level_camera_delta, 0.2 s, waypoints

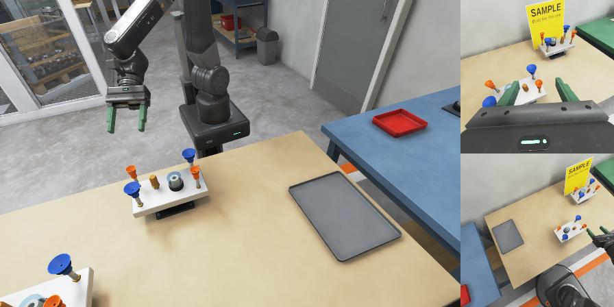R -313 370 548, 1 53 -85, -100 0 -1, 75. Base. Camera 1479, -4 66 75, 100 6 0

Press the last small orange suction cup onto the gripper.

R500491506500500500500 B500500500
